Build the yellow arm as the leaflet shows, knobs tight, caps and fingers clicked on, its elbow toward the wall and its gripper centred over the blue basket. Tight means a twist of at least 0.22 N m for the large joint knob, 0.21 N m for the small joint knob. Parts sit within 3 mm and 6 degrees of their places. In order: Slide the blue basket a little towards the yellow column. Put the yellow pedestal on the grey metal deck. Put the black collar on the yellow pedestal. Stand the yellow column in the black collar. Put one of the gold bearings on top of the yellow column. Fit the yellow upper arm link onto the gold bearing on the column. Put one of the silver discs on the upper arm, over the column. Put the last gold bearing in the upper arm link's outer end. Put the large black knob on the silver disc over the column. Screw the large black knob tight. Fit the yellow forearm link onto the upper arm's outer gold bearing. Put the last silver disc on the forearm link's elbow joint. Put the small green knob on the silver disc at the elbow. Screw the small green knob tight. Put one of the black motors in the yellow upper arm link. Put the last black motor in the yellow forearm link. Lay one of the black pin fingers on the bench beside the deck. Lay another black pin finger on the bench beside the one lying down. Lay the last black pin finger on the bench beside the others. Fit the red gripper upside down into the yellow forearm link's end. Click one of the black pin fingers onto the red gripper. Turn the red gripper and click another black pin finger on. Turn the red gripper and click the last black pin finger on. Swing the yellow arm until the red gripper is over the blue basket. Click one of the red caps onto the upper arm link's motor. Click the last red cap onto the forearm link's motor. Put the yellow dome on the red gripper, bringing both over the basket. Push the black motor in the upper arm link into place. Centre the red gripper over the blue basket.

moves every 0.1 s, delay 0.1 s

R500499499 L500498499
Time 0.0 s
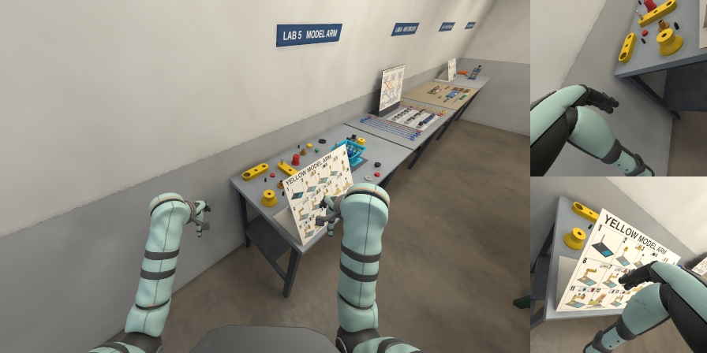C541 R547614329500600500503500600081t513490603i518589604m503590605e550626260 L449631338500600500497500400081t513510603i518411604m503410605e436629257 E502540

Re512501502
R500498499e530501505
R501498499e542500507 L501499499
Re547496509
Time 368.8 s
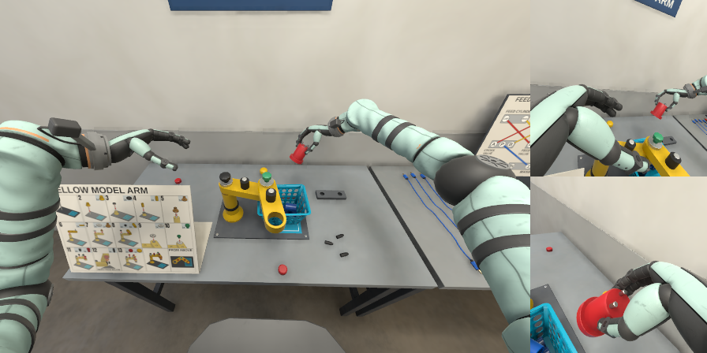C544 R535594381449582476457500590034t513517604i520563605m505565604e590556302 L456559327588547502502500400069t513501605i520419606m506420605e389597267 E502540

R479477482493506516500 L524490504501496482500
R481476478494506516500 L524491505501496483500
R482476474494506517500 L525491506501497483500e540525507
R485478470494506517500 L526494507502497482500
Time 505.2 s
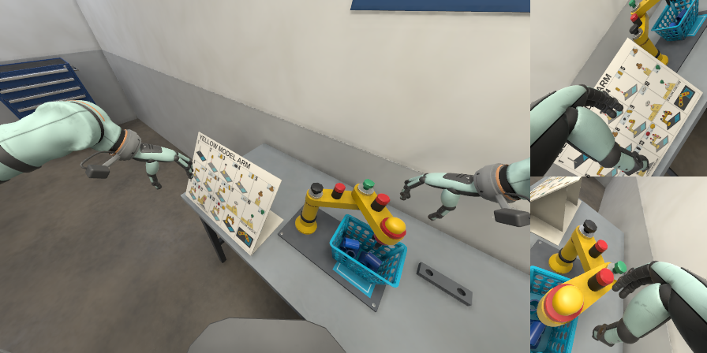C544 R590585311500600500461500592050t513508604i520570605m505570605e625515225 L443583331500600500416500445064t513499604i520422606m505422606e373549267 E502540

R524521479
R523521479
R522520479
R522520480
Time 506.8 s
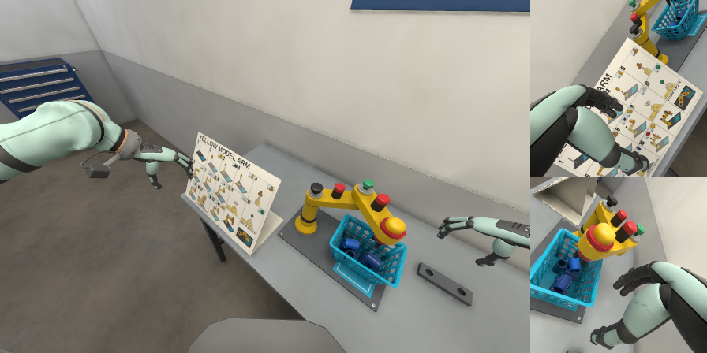C544 R609596293500600500452501588060t513503605i520576606m505576605e623517210 L443583331499600500416500445064t513499604i520422606m505422606e373549267 E502540

R475483512500482500500
R474493512500482501500
R474497512500482501500
R474498511500482500500
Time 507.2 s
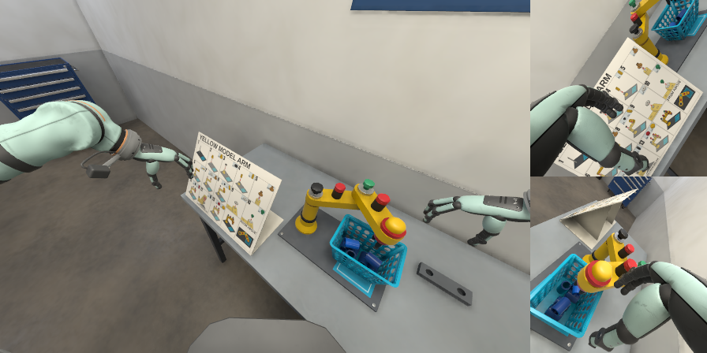C544 R600587298501600499433501575064t513501604i520577606m505577605e626520216 L443583331499600500416500445064t513499604i520422606m505422606e374549267 E502540

R474498511500482500500
R474498511500482500500
R475500510501483501500
R481505507501488501500
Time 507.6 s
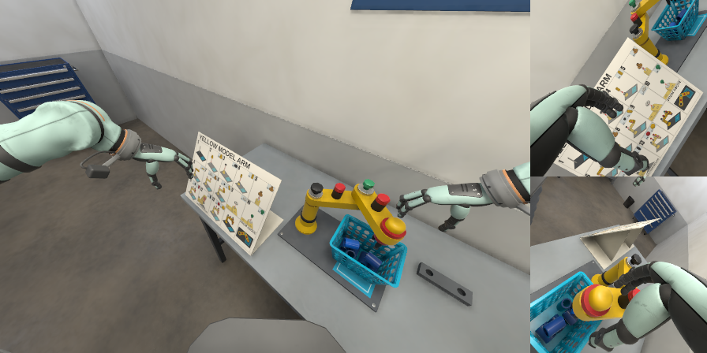C544 R587587304501600499414502550064t513501604i520577606m505577605e631526228 L443583331499600500416500445064t513499604i520422606m505422606e373549266 E502540

R489509504500493500500
R495507501500496500500
hold
hold
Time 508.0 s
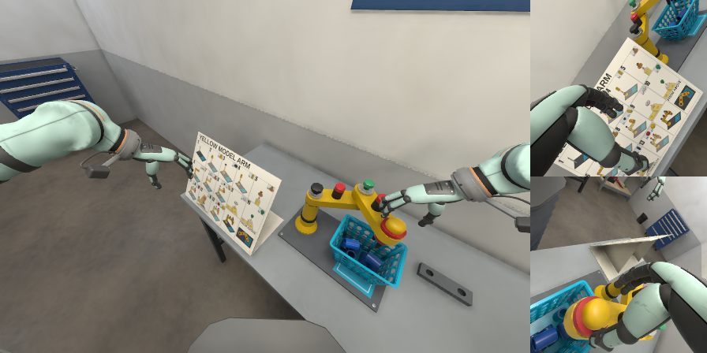C544 R581590306501600499408501538064t513501604i520577606m505577605e633530235 L443583331499600500416500445064t513499604i520422606m505422606e373549266 E502540

hold
R500507498
R501515498
R501516498
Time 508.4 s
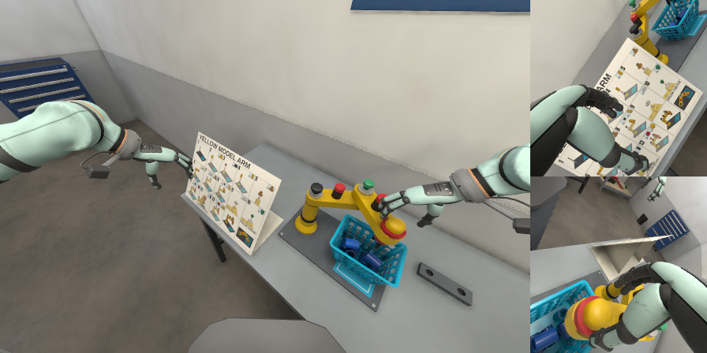C544 R581592306501600500408501538064t513501604i520577606m505577605e633530236 L443583331499600500416500445064t513499604i520422606m505422606e373549266 E502540

R501514498
R500513499
R500511499
R500505499
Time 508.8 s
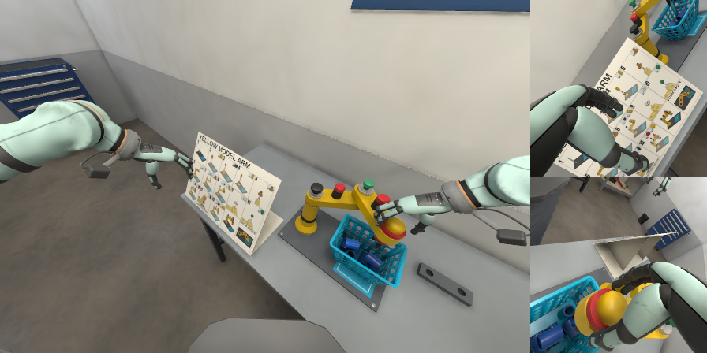C544 R581599306501600499408501538064t513501604i520577606m505577605e633532237 L443583331499600500416500445064t513499604i520422606m505422606e373549266 E502540

hold
Rm500501500
Rt500503500i500498500m500497500
Rt500508500i500493500m500492500
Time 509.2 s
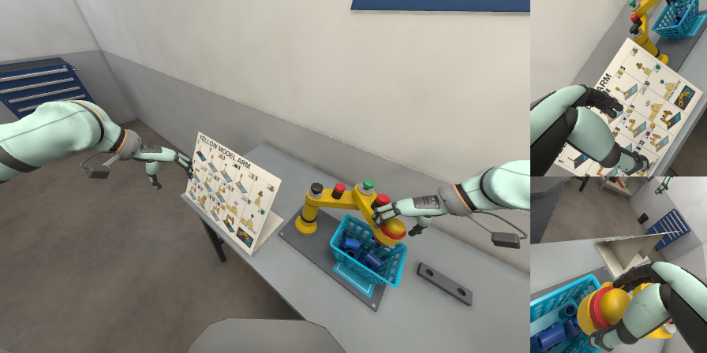C544 R581601306501600500408501538064t513501604i520577606m505577605e633533238 L443583331499600500416500445064t513499604i520422606m505422606e374549266 E502540

Rt500512500i500489500m500488500
Rt500511500i500489500m500489500
Rt500504500i499500500m500499500
Rt501511499i499499500m500497499
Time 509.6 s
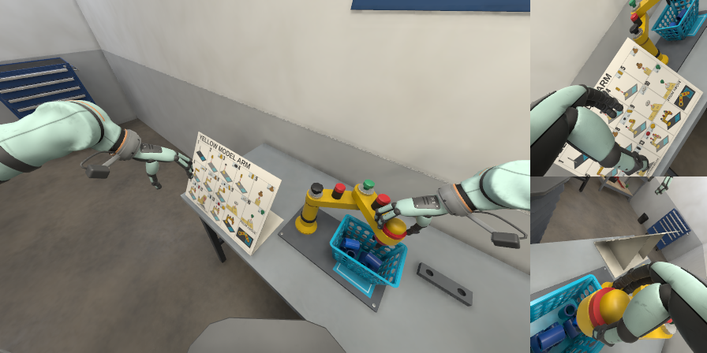C544 R581601306501600500408501538049t513508605i520569606m505569605e633533238 L443583331500600500416500445064t513499604i520422606m505422606e374549266 E502540

Rt501519497i499495499m500494498
Ri500493499m500492498
Rt501519497i500489499m500488498
hold
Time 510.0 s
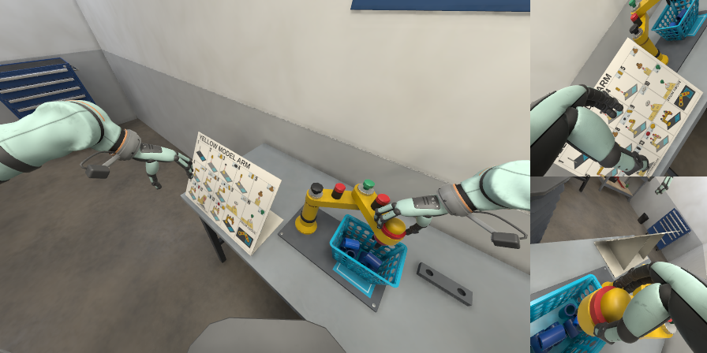C544 R581601306501600500408501538047t513511604i520570605m505571605e633533238 L443583331499600500416500445064t513499604i520422606m505422606e373549266 E502540

Ri499489499
Rt501519497
hold
R500499498500501500500
R500499498500503501500
R500499497500506501500
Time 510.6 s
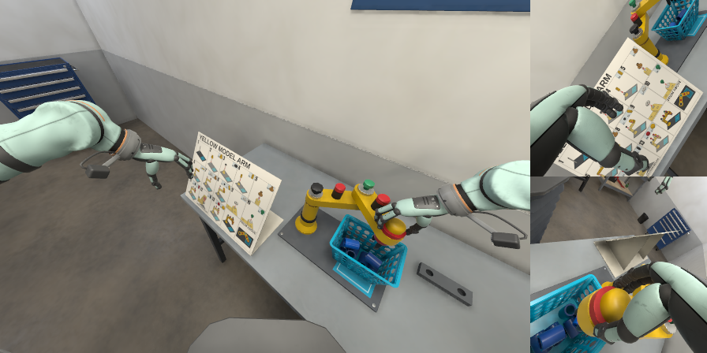C544 R581601306501600500408501539047t513510604i520569605m505570605e633533237 L443583331499600500416500445064t513499604i520422606m505422606e373549266 E502540

R500499496500507500500
R500499496500505499500
R499499497500503500500
hold
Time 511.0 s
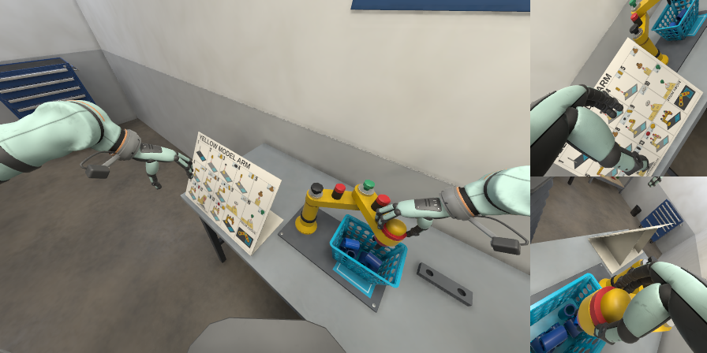C544 R581601305500600500411500546047t512510604i520569605m505570605e633531235 L443583331499600500416500445064t513499604i520422606m505422606e373549266 E502540

hold
R501499499
hold
R501499498
